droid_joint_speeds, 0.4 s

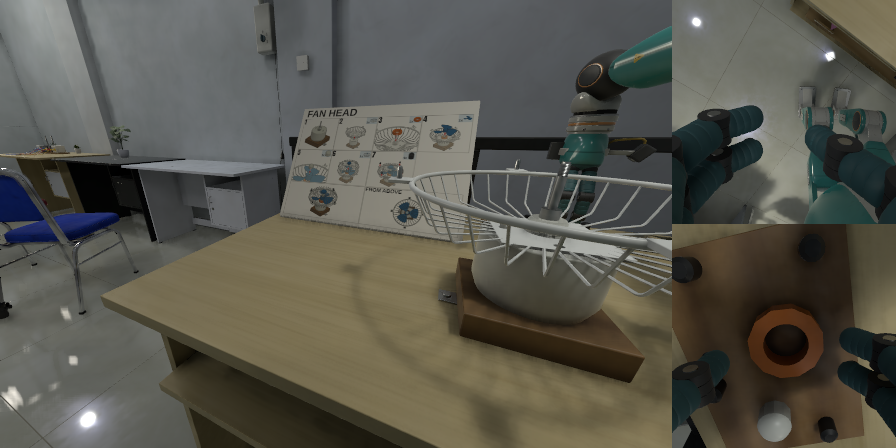R joints 94 79 -76 60 -81 80 43, 581 -505 53, -1 0 -100, -76 64 1, 67, tips 0 -43 145, 12 42 146, -12 42 146. L joints 122 94 -58 127 -56 104 -22, 351 254 294, 0 0 -100, 1 -100 0, 25, tips 0 22 145, 12 -21 146, -12 -21 146. Torso joints 386. Base. Camera 188 -11 195, 93 -11 -34, -12 -99 0

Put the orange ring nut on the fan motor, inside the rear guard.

[-0.11, -0.04, 0.00, -0.01, -0.01, -0.13, -0.10, 0.46, 0.000, 0.000, 0.000, 0.000, 0.000, 0.000, 0.000, 0.000, 0.000, 0.00, 0.00, 0.00, 0.00, 0.00, 0.00, 0.00, 0.80, 0.000, 0.000, 0.000, 0.000, 0.000, 0.000, 0.000, 0.000, 0.000, 0.000, 0.000, 0.000, 0.000]
